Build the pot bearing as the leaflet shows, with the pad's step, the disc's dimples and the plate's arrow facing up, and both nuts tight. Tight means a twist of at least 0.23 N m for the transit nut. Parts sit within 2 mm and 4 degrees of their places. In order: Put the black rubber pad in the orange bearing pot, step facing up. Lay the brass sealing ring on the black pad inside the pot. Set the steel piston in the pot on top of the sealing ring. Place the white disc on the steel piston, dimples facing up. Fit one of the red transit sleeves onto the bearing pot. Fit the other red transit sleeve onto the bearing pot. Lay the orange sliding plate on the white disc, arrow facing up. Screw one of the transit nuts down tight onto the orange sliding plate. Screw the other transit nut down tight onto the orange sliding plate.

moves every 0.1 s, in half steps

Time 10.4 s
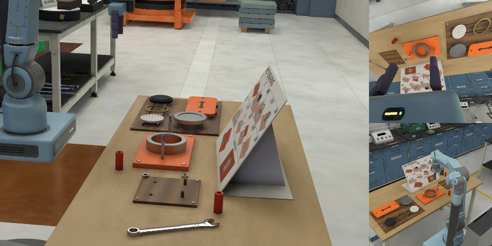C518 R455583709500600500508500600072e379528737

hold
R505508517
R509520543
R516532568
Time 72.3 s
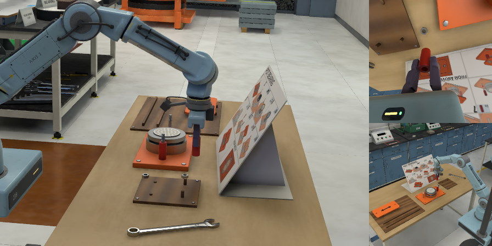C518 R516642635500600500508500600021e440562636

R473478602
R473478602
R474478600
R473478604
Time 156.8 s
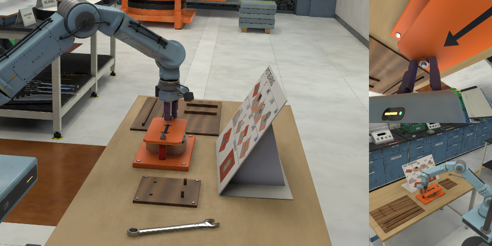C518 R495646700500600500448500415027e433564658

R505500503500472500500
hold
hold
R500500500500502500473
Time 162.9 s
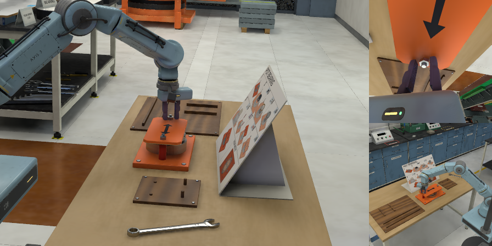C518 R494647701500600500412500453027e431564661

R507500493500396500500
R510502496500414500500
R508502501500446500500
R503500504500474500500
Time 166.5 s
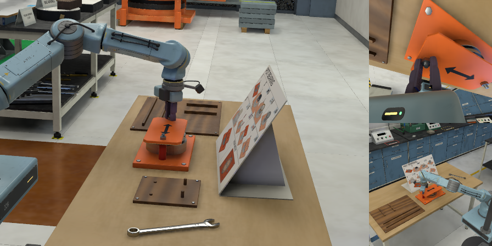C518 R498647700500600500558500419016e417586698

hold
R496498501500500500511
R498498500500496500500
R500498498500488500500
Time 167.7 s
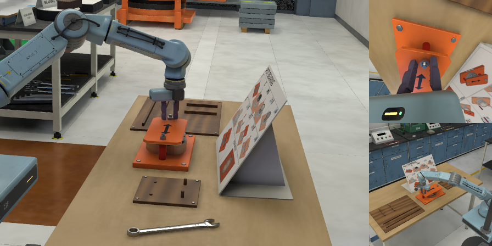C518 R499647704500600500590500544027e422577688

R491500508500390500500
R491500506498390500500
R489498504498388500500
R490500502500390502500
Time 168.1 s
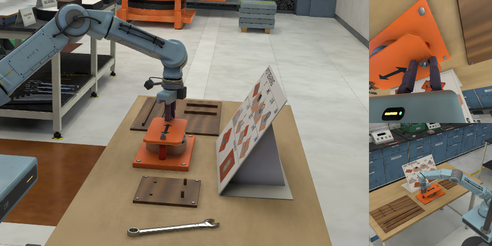C518 R497647705500600500526500597027e423572682

R490500500500392502500
R489500498500390500500
R487500496500390500500
R491500493498390500500e505484473
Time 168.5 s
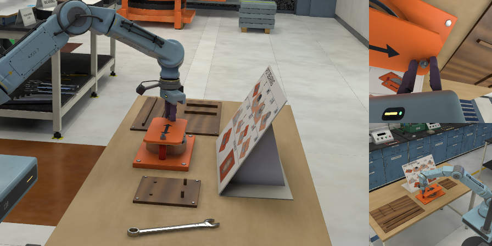C518 R494647705500600500446500584027e425567675

R492500489498388500500e507486472
R494500489500390500500e508486466
R498500488500392500500
R500500488500390500500
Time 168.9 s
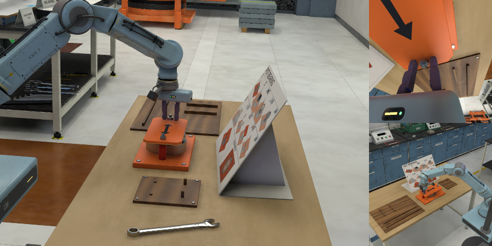C518 R493647703500600500403500525027e428565668

R500500488500390500500
R502500487500388500500
R507500491500392502500
R509500490500392502500
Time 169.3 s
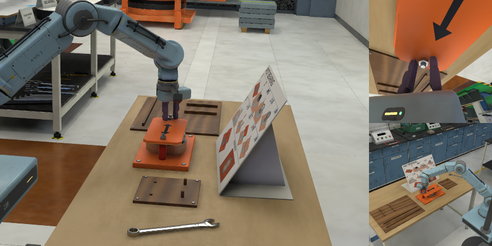C518 R494647700500600500423500436027e432564660

R509502494500418500500
R507500503500448500500
R505500505500474500500
hold
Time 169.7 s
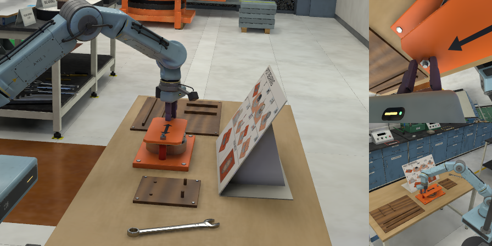C518 R495647700500600500459500409027e435565656

hold
R500500502500506500473
R498500502500518500500
R497500505500554500500e487496520
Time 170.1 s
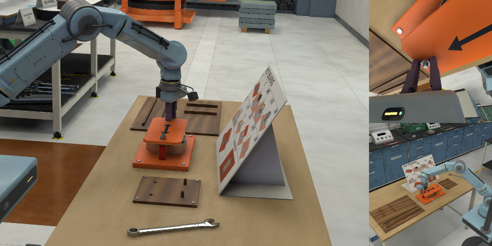C518 R495647700500600500453500412019e435565657

R495500505500588500500
R495500507500604500500
R497500507500608500500
R497500507500610498500
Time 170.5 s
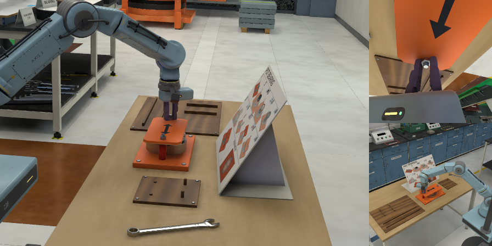C518 R494647701500600500410500457016e431565663

R499500506500612498500
R499500508500612500500e480506538
R501500508500614500500
R503500506500614498500
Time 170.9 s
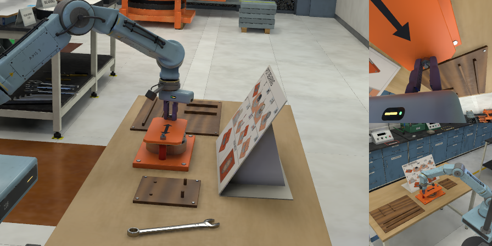C518 R495647703500600500412499548016e427566670

R503500506500614498500
R505500505500614498500
R507500503500614498500
R506500501500614498500
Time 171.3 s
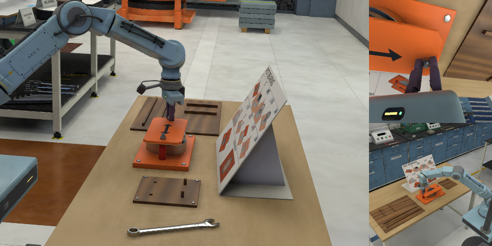C518 R496647704500600500480500598016e425569677

R506500501500614500500e486522537
R506500499500614500500
R506500497500614500500
R503500495500612500500
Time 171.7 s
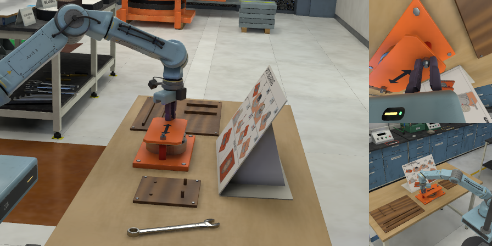C518 R498647704500600500562500578016e422574684

R503500495500610498500
R501500494500614498500
R499500494502612500500e485526533
R497500494502592500500
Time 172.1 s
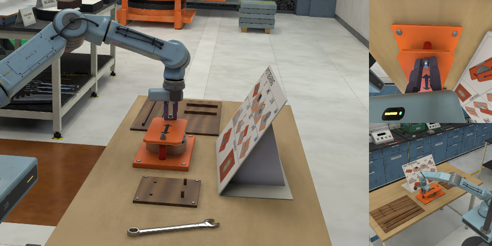C518 R498647702500600500600500506016e420579691

R497500496500568498500
R496500499500554498500
R496500499500552498500
R496500499500534500500
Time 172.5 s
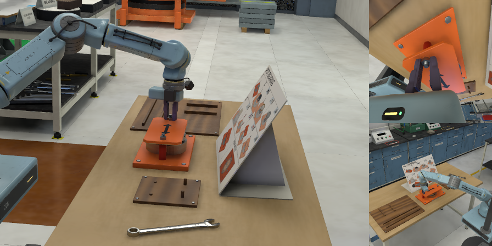C518 R498647701500600500592500462016e419582694

hold
R496500503500504500500
hold
R496500503500502500500
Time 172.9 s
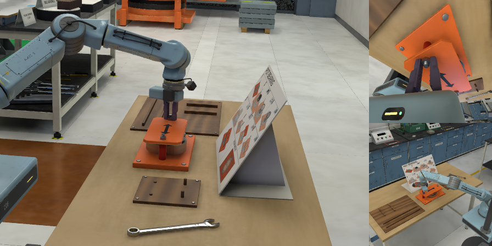C518 R498647701500600500590500456016e419582695

R496500501500518500500
R496500501500538500500
R496500501500532500500
hold
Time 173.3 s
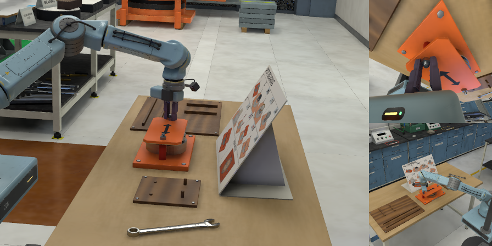C518 R498647701500600500582500443016e418584696

R496500501500506500500
hold
R496500501500504500510
hold
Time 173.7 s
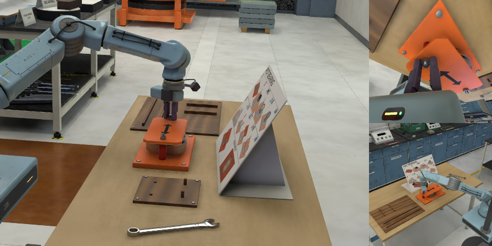C518 R498647701500600500580500440022e418584696

hold
R494500503
hold
hold
R498490500
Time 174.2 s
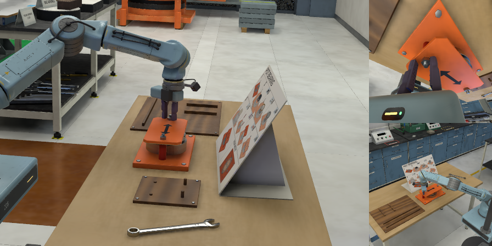C518 R498647701501600500579499439027e418584696

R498476498
R490458500
R478446502
R466440502
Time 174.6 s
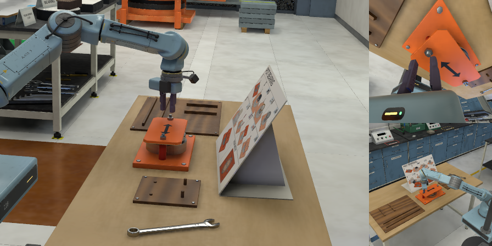C518 R497641701500600500580500439027e415579695

R454438504
R450434502
R452436502
R458444503
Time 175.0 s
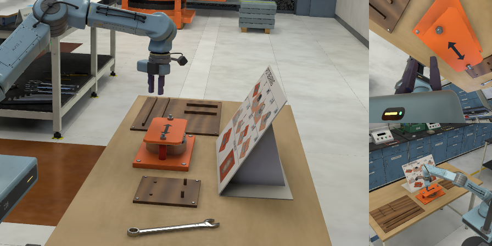C518 R486625701500600500580500440027e405568693

R466456504
R480476501
hold
hold
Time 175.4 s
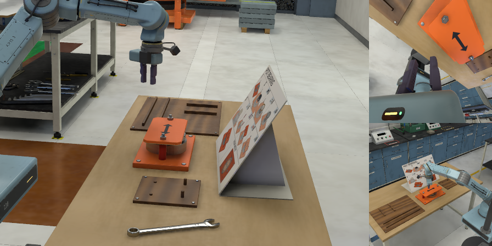C518 R481619702500600500580500440027e400564692

hold
hold
hold
hold
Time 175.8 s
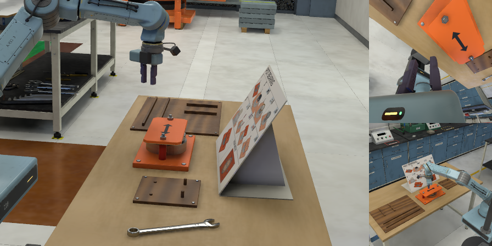C518 R481619702500600500580500440027e400564692

hold
hold
hold
hold
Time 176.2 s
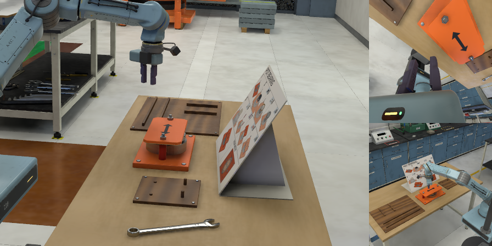C518 R481619702500600500580500440027e400564692

done
